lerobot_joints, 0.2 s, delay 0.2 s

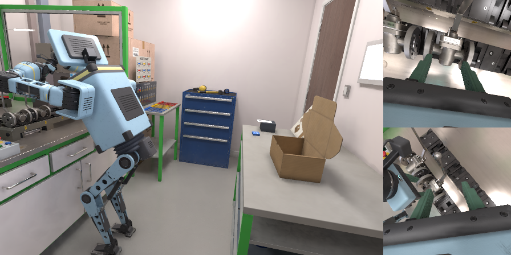R joints 131 32 -69 86 100 -79 -6, 592 -76 324, 30 54 -79, 90 -44 4, 57. L joints 131 14 -82 91 88 -99 78, 526 17 200, 21 1 -98, 3 -100 -1, 58. Torso joints 366. Base. Camera -783 1272 485, 19 -95 -26, -97 -21 6
{"right_j1.pos": 131.3, "right_j2.pos": 31.7, "right_j3.pos": -69.3, "right_j4.pos": 86.1, "right_j5.pos": 100.4, "right_j6.pos": -78.9, "right_j7.pos": -6.2, "right_grip.pos": 52, "left_j1.pos": 130.7, "left_j2.pos": 14.2, "left_j3.pos": -81.7, "left_j4.pos": 91.5, "left_j5.pos": 88.4, "left_j6.pos": -98.6, "left_j7.pos": 78.4, "left_grip.pos": 53, "t1.pos": 365.7, "forward.pos": 0.0, "left.pos": 0.0, "turn_left.pos": 0.0}

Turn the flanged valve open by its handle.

{"right_j1.pos": 132.5, "right_j2.pos": 14.8, "right_j3.pos": -66.8, "right_j4.pos": 54.6, "right_j5.pos": 108.2, "right_j6.pos": -91.4, "right_j7.pos": -38.7, "right_grip.pos": 48, "left_j1.pos": 129.7, "left_j2.pos": 11.6, "left_j3.pos": -81.4, "left_j4.pos": 87.1, "left_j5.pos": 89.5, "left_j6.pos": -98.5, "left_j7.pos": 76.0, "left_grip.pos": 50, "t1.pos": 365.8, "forward.pos": -0.2, "left.pos": 0.0, "turn_left.pos": 0.0}
